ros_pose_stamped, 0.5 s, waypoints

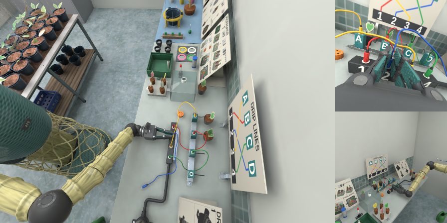R 931 38 68, 100 -5 -3, -5 -100 0, 11. Base. Camera 990 -211 913, -9 43 -90, 99 8 -6
pose: {position: {x: 0.9310, y: 0.0382, z: 0.0680}, orientation: {x: 0.717, y: -0.020, z: 0.696, w: 0.018}}
gripper: {position: 0.0108}
base: {forward: 0.0000, left: 0.0000, turn_left: 0.000}

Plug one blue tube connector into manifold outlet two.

pose: {position: {x: 0.9309, y: 0.0390, z: 0.0697}, orientation: {x: 0.717, y: -0.020, z: 0.696, w: 0.018}}
gripper: {position: 0.0250}
base: {forward: -0.0001, left: 0.0000, turn_left: 0.000}
